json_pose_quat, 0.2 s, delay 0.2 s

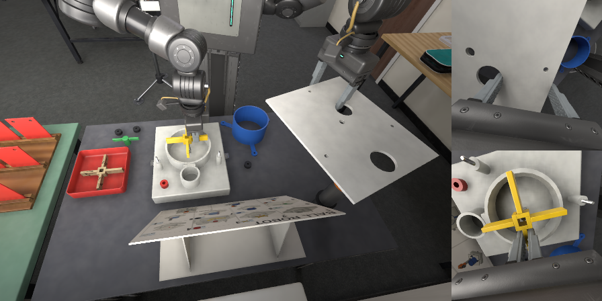R 490 28 134, 0 0 -100, -95 -31 0, 7. L 440 371 336, -1 0 -100, -81 -59 0, 82. Base. Camera 906 170 667, -58 -5 -81, -16 99 5
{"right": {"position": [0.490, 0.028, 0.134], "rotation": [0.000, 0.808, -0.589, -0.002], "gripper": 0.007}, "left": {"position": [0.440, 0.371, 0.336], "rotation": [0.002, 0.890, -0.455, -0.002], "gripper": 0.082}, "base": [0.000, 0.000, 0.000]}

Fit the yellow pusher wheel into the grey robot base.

{"right": {"position": [0.489, 0.028, 0.102], "gripper": 0.000}, "left": {"position": [0.440, 0.371, 0.338], "rotation": [-0.003, 0.890, -0.455, 0.003], "gripper": 0.072}}
